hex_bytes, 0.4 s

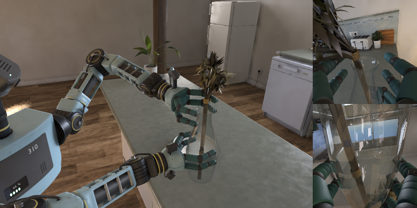R 144 435 602, 92 -11 38, -40 -13 91, 97, tips 19 -56 132, 19 57 131, -19 50 131, -19 -49 131. L 133 299 584, 67 9 -74, -74 16 -65, 68, tips 19 42 131, 19 -42 131, -19 -42 131, -19 42 131. Camera 1542, 0 43 90, 100 0 0

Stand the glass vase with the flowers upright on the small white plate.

8008008008008008004488008008008008008008008008008008008006EB7FD802800800800646800800800800800800800800800800800800
